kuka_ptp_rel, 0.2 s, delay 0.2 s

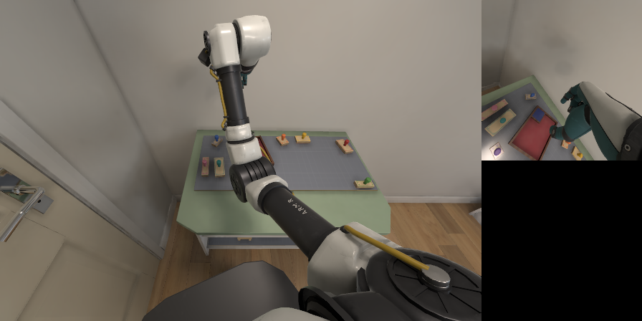R joints 61 -3 92 -7 -112 -3, 605 -225 306, -1 -6 -100, 100 -1 -1, 35, tips 15 12 124, 15 80 125, 6 44 74, -10 40 66, -21 39 60. Torso joints 306. Base. Camera 99 -33 622, 60 -26 -76, -38 -93 2

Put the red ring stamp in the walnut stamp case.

PTP_REL {A1 -0.22, A2 5.70, A3 -5.23, A4 2.19, A5 5.65, A6 -3.09}
GRIP(23.1)
SET_thumb({thumb_x 0.0, thumb_y -1.4, thumb_z 0.0})
SET_index({index_x 0.1, index_y -1.4, index_z 0.1})
